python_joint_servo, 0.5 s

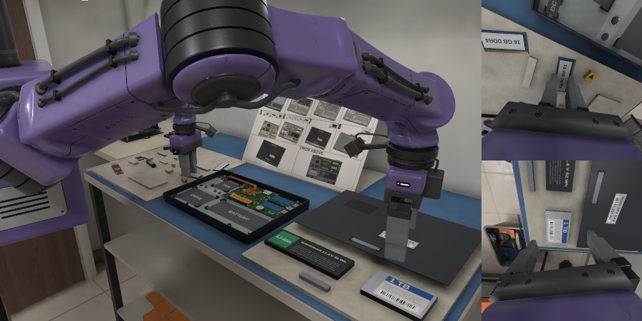R joints 130 50 29 80 98 82 -133, 555 -407 116, 0 0 -100, 87 50 0, 94. L joints 68 65 102 114 -70 -105 -160, 454 278 21, 0 0 -100, -88 -48 0, 20. Torso joints 699. Base. Camera 94 -742 445, 44 83 -35, 87 -48 -4
right.servo_j([2.274, 0.867, 0.509, 1.402, 1.710, 1.437, -2.313])
right.gripper.move(0.094)
left.servo_j([1.184, 1.126, 1.775, 1.982, -1.215, -1.828, -2.795])
left.gripper.move(0.020)
torso.move(0.699)
base.move(0.000, 0.000, 0.000)

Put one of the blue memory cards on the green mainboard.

right.servo_j([2.276, 0.866, 0.508, 1.402, 1.710, 1.440, -2.315])
left.servo_j([1.236, 1.116, 1.813, 2.000, -1.116, -1.927, -2.691])
left.gripper.move(0.014)
torso.move(0.698)
